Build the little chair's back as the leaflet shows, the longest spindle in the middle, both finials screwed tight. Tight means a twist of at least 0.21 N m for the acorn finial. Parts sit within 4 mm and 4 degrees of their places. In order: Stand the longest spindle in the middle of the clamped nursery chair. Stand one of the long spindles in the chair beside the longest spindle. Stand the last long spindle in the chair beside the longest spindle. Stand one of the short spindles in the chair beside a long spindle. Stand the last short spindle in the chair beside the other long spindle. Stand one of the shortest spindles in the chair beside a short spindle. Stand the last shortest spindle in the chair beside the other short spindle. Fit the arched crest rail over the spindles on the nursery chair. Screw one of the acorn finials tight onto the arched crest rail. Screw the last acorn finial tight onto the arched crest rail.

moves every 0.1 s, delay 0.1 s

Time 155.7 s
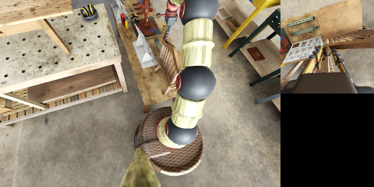C569 R547680439500600499521499402036e546567343

R500498499501446500500
R500498498500446500500
R500498498500446500500
R500499499500446500500
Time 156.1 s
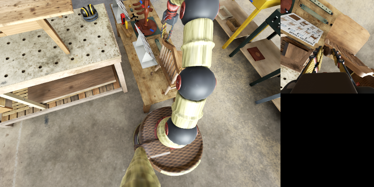C569 R547680439500600500585500447036e546567343

R499498499500446500500
R499498499500446500500
R500498498500446500500
R500498498500446500500
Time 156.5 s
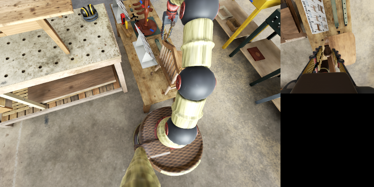C569 R547680439500600500597500524036e546567343

R500498498500446500500
R499498499500446500500
R499498499500446500500
R500498499500446501500
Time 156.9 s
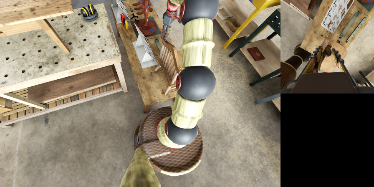C569 R547680439500600500550500586036e546567343

R500499499500446501500
R500499499501446500500
R500498498501446500500
R499497498500450500500
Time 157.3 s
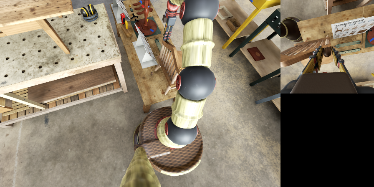C569 R547680439500600500473500596036e546567343

R499498498500468500500
hold
hold
R500498499500500500464
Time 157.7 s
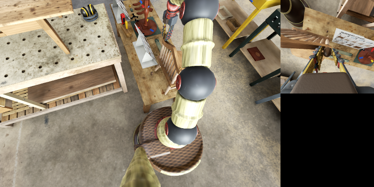C569 R547680439500600500439500579036e546567343

hold
hold
hold
hold
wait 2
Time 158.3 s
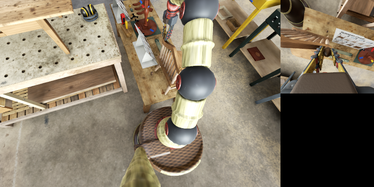C569 R547680439500600500439500579028e546567343

hold
R500498498500504500500
R500498498500522500500
R500498498500542500500
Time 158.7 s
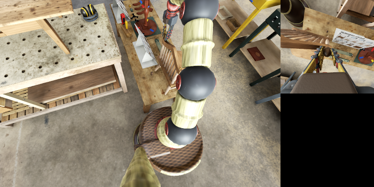C569 R547680439500600500440500580027e546567343

R500498498500552500500
R500498498500554500500
R500498498500554500500
R500498498500554499500
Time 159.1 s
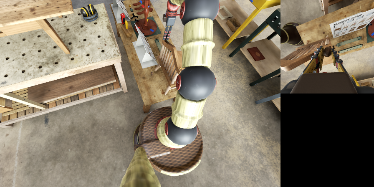C569 R547680439500600500516500599027e546567343

R499498498500554499500
R499498498500554500500
R499498498500554500500
R499498497500554500500
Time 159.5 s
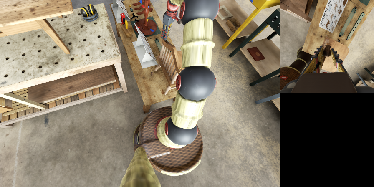C569 R547680439500600500576500566027e546567343

R499498497500554500500
R499498497500554500500
R499498498500554500500
R499498498499554500500
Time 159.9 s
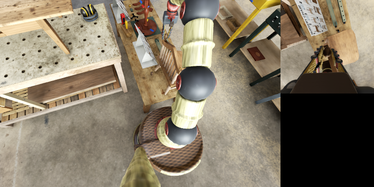C569 R547680439500600500600500492027e546566342

R499498498499555500500
R498498498500555500500
R498498498500554499500
R498498498500554499500
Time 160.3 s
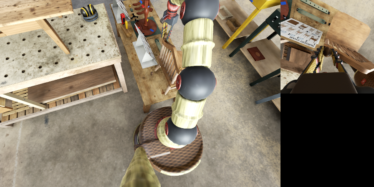C569 R547680439500600500555500416027e545567343

R498498498500554500500
R498498498500554500500
R498498498500554500500
R499498499500554500500
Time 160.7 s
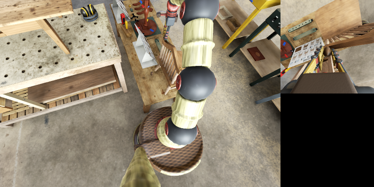C569 R547680439500600500488500401027e545567343

R499498499500554500500
R499498499500554500500
R499498499500554500500
R499498499500550500500
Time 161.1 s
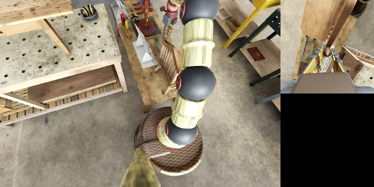C569 R547680439500600500420500439027e546567343

R499498499500532500500
hold
hold
hold
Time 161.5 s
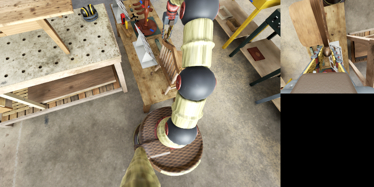C569 R547680439500600500401500483027e546567343

R499498499500500500510
R499498499500500500508
hold
hold
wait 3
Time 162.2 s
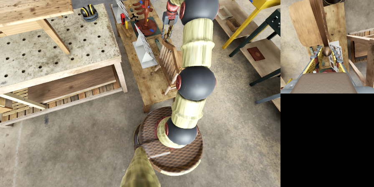C569 R547680439500600500401500483034e546567343

hold
R500498498500488500500
R500498498500467500500
R500498499500452500500
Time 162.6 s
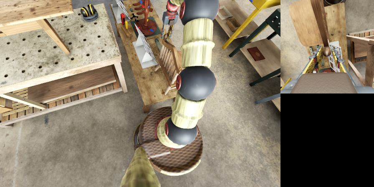C569 R547680439500600500403500477036e546567343

R500498499500447500500
R500498498500446500500
R500498498500446500500
R499498498500446501500
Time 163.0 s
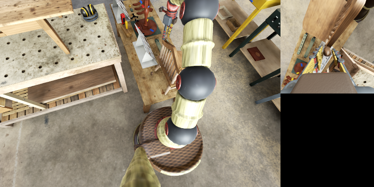C569 R547680439500600500453500412036e546567343

R499499499500446501500
R500499499500446500500
R500498499500446500500
R500498498500446500500
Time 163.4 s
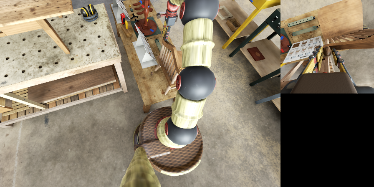C569 R547680439500600500521500402036e546567343

R500498498500446500500
R500498498500446500500
R499498499500446501500
R499498499500446501500
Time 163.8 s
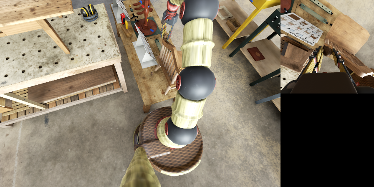C569 R547680439500600500585500447036e546567343

R500498499501446500500
R500498499501446500500
R500498498500446500500
R500498498500446500500
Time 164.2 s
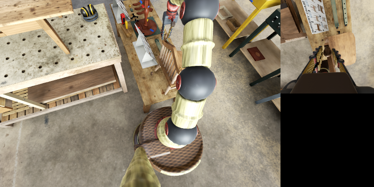C569 R547680439500600500597500524036e546567343

R500499499500446500500
R499499499500446500500
R499498499500446500500
R500498498500446500500
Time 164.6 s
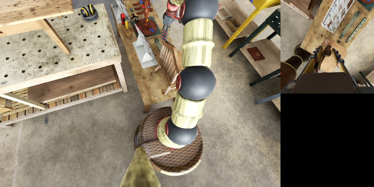C569 R547680439500600500550500586036e546567343

R500498498500446501500
R500498498500446501500
R500498499501446500500
R499498499501458500500
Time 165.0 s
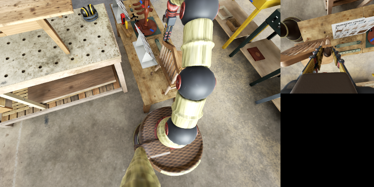C569 R547680439500600499473501596036e546567343

R499498499500479500500
hold
hold
R500498498500501500464
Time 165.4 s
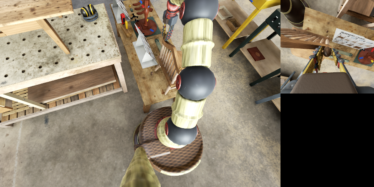C569 R547680439500600499438500579036e546567343

hold
hold
hold
hold
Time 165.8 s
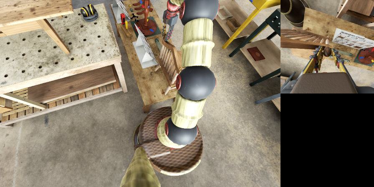C569 R547680439500600499439500579029e546567343

hold
hold
hold
R500498498500511500500
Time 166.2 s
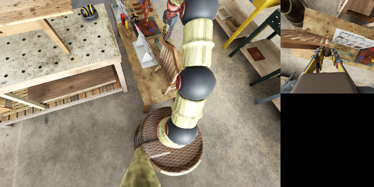C569 R547680439500600499439500579028e546567343

R500499498500531500500
R500499498500546500500
R500499498500551500500
R500499498500551499500
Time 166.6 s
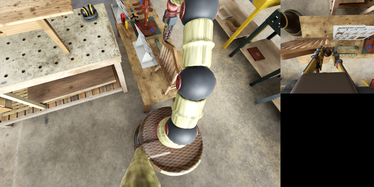C569 R547680439500600500474500597027e546567343

R500499498500551499500
R500499498500551500500
R500499498500551500500
R500499498500551500500
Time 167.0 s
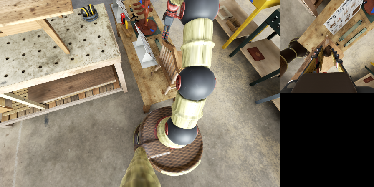C569 R547680439500600500548500588027e546567343

R499499498500551500500
R499499498500551500500
R499499497500551500500
R499499497499551500500
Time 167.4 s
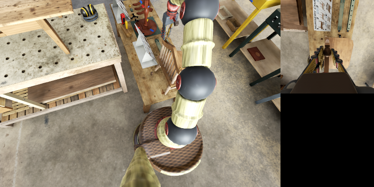C569 R547680439500600500595500531027e546567343

R499499497499551500500
R499499498499551500500
R499499498500551499500
R499499498500551499500
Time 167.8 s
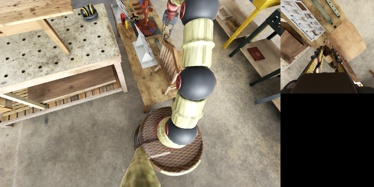C569 R547680439499600500591500458027e546567343

R498499498500552500500
R498499498499552500500
R498499498499551500500
R498499498500546500500
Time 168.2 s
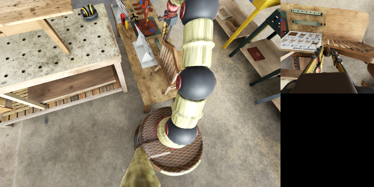C569 R547680439500600500527500404027e545567343

R498498498500538500500
R499498499500533500500
R500498498500532500500
R500498498500532500500
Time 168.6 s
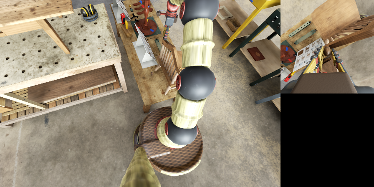C569 R547680439500600500479500402028e546567343

R499498498500531500500
R499498499499527499500
R499498498500518500500
R499498498500512500500
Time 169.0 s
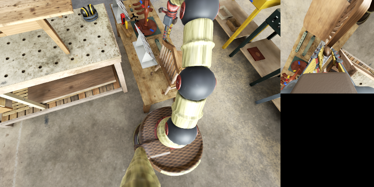C569 R547680439500600500440500420028e546567343

R500498498500511500500
R499498498500508500500
R499498498500504500500
hold
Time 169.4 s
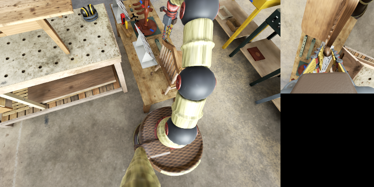C569 R547680439500600500428500430028e546567343

hold
R499498499500502500500
R499498499500504500500
R499498499500505500500
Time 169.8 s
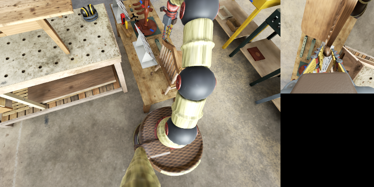C569 R547680439500600500427500431027e546567343

R499498498500505500500
R499498498500504500500
hold
hold
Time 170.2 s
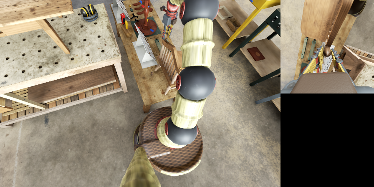C569 R547680439500600500424500435027e545567343

R499498498500503500500
R499498498500505500500
R499498498500505500500
R499498498500505500500
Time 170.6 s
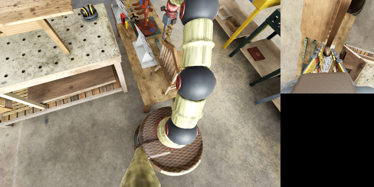C569 R547680439500600500421500438027e545567343

hold
hold
R499498498500503500500
R499498498500505500500
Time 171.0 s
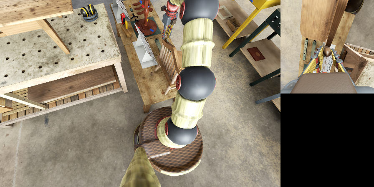C569 R547680439500600500419500441027e545567343

R499498498500506500500
R499498498500505500500
hold
hold
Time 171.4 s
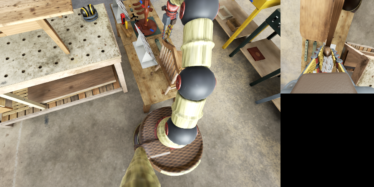C569 R547680439500600500416500446027e545567343

R500498498500506500500
R500498498500511500500
R499498498500513500500
R499498498500512500500
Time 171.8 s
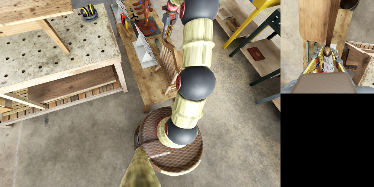C569 R547680439500600500411500455028e546567343

hold
R499498498500503500500
hold
hold
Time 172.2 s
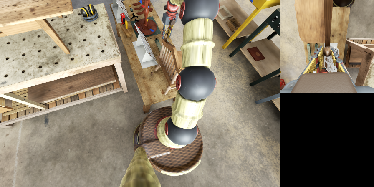C569 R547680439500600500408500462028e545567343

R499498498500506500500
R499498498500511500500
R499498498500513500500
R499498498500512500500
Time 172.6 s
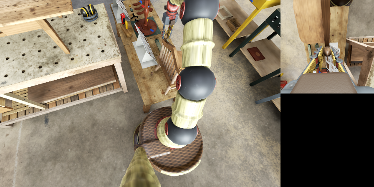C569 R547680439500600500405500469028e546567343

R499498498500508500500
hold
hold
hold
